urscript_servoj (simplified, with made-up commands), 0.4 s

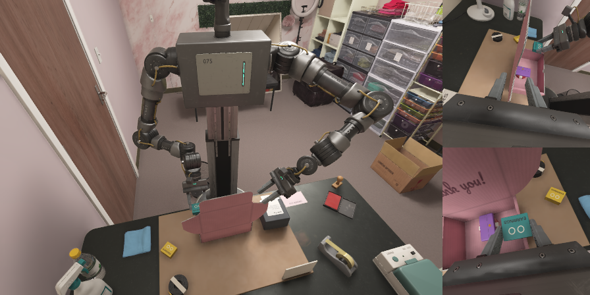R joints 2 25 -66 112 50 -59 -167, 394 -145 884, 64 8 -77, 13 -99 0, 54. L joints 68 48 -107 109 -17 1 -123, 455 128 1012, 13 -75 -64, -99 -17 0, 40. Torso joints 935. Base. Camera 961 -57 1709, -76 3 -65, 6 100 -2
right: servoj([0.0311, 0.4423, -1.1436, 1.9477, 0.8671, -1.0324, -2.9187])
right: rq_move(129)
left: servoj([1.1841, 0.8453, -1.8672, 1.9058, -0.3017, 0.0092, -2.1508])
left: rq_move(162)
set_torso([0.935])
set_base([0.000, 0.000, 0.0000])

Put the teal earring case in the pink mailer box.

right: servoj([0.2672, 0.3690, -1.3778, 1.8259, 0.6760, -1.0930, -2.6735])
right: rq_move(139)
left: servoj([1.1853, 0.8477, -1.8668, 1.9098, -0.3023, 0.0081, -2.1502])
set_base([0.000, 0.000, -0.0002])
